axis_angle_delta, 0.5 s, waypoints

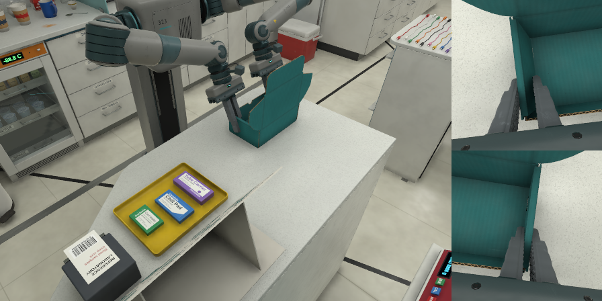R 575 -77 37, 42 3 -90, 7 -100 0, 9. L 561 127 44, 43 1 -90, 7 -100 3, 20. Base. Camera 1212 -675 718, -57 48 -67, 66 75 -2

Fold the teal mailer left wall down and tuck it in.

right position: 0.0 0.1 -0.3; rotation: -0.11 0.03 0.99 0.2; gripper: 0.1
left position: 0.9 -0.4 -1.7; rotation: 0.99 0.14 0.00 8.6; gripper: 4.0
